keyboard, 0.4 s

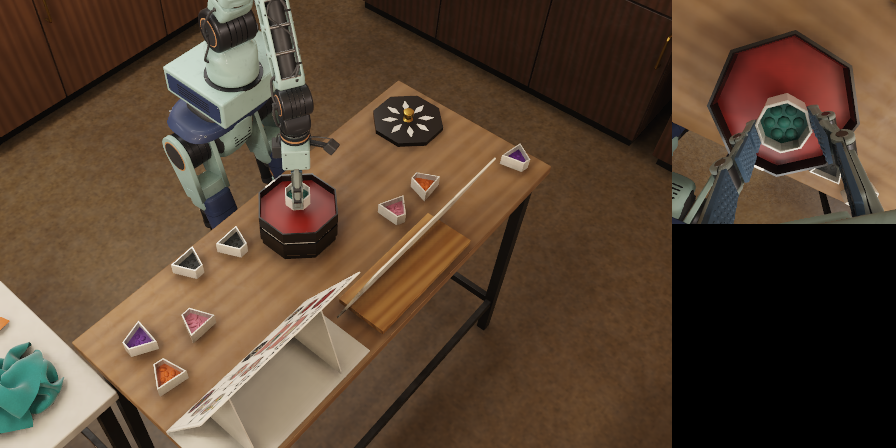R -77 1333 1158, 0 100 1, 6 1 -100, 57. Base. Camera 1479, 1 78 62, 100 -1 0

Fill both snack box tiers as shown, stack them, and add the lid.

> a1 f22 x9
